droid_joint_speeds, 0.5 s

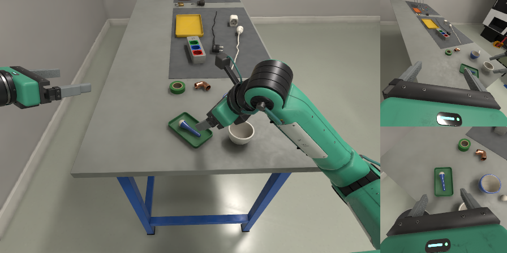R joints 43 30 -37 131 -132 100 18, 520 -98 986, 47 36 -81, 70 -71 9, 85. L joints 27 45 -4 128 -114 70 5, 575 246 1083, 70 -57 -42, -61 -79 4, 110. Torso joints 602. Camera 132 -6 1390, 66 -6 -75, -9 -100 0

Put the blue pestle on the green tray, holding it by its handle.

done
